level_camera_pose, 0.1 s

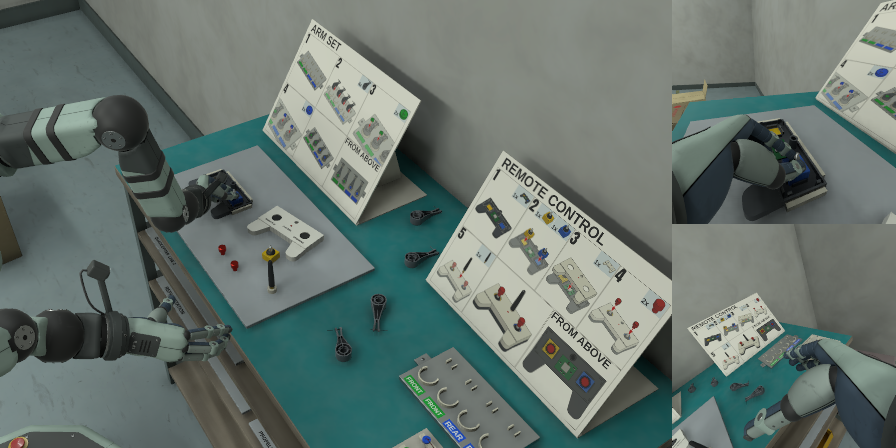R -199 836 747, 42 40 81, 85 13 -51, 81, tips 13 -10 103, 18 89 104, 3 90 105, -11 90 102. L -227 1061 1307, 67 61 43, 54 1 -84, 0, tips 16 -27 104, 15 -44 105, 6 -37 57, -8 -35 50. Base. Camera 1099, 0 66 75, 100 0 0
R450709437542540581585513449081t500500500i500500500m500500500r500500500 L443765577567561543554501416000t500500500i500500500m500500500r500500500 B500500500

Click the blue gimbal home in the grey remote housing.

R451709437542540581585513449081 L444766577566563542554500416000t497492498i500506498
